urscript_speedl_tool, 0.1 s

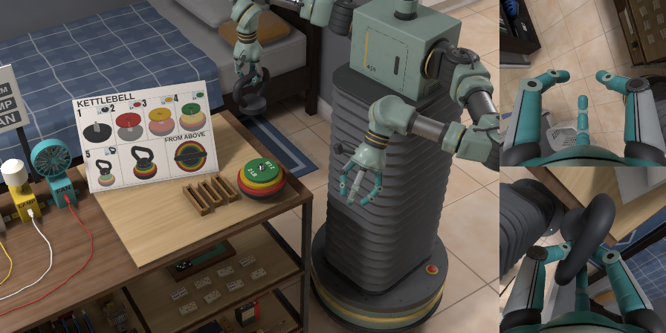R -46 1134 1767, 0 100 1, -69 0 72, 3, tips 0 -19 145, 4 0 146, -5 1 145. L 223 1141 1202, -35 87 -36, -61 8 79, 47, tips 0 31 147, 27 -16 147, -27 -15 146. Base. Camera 2202, -3 65 76, 100 4 0

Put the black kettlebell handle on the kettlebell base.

speedl(in_tool([0.126, -0.182, -0.009, -0.01, -0.01, -0.30]), a=5) # right
rq_move(196) # right
set_thumb([0.000, 0.000, 0.000]) # right
set_index([0.000, 0.000, 0.000]) # right
set_middle([0.000, 0.000, 0.000]) # right
speedl(in_tool([0.000, 0.000, 0.000, 0.00, 0.00, 0.00]), a=5) # left
rq_move(171) # left
set_thumb([0.000, 0.000, 0.000]) # left
set_index([0.000, 0.000, 0.000]) # left
set_middle([0.000, 0.000, 0.000]) # left
set_base([0.000, 0.000, 0.00])
